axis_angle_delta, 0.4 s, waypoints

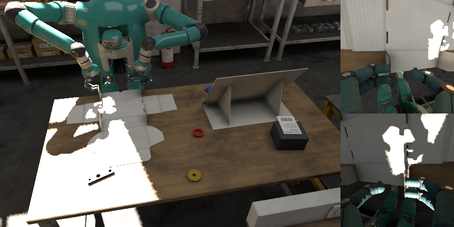R 394 -92 72, 0 31 -95, 2 -95 -31, 37, tips 0 -32 130, 12 22 127, -12 21 127. L 389 99 70, 1 -30 -95, 2 -95 30, 36, tips 0 33 129, 12 -20 126, -12 -20 126. Base. Camera 1594 70 902, -74 13 -66, 17 99 0

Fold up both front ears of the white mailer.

right position: 1.0 3.0 -2.5; rotation: -0.10 0.25 -0.96 19.9; gripper: 4.8; thumb: 0.0 0.0 0.0; index: 0.0 1.1 0.6; middle: 0.0 1.3 0.6
left position: 1.1 -2.9 -2.6; rotation: 0.10 0.26 0.96 20.1; gripper: 4.9; thumb: 0.0 0.0 0.0; index: 0.0 -1.1 0.6; middle: 0.0 -1.4 0.7
base: 0.0 0.0 0.0
